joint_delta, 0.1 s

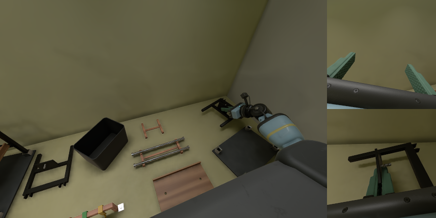R joints 33 49 -2 65 -92 39 -54, 576 -578 78, 81 17 -56, 24 -97 6, 5. L joints 92 111 -34 137 -108 36 27, 406 401 619, 99 -12 -7, -14 -92 -37, 110. Torso joints 457. Base. Head -20 44. Camera 160 -28 637, 68 -25 -70, -34 -94 0

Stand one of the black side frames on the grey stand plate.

R394549552623477446529495 L500501500500502500499500 B500500500
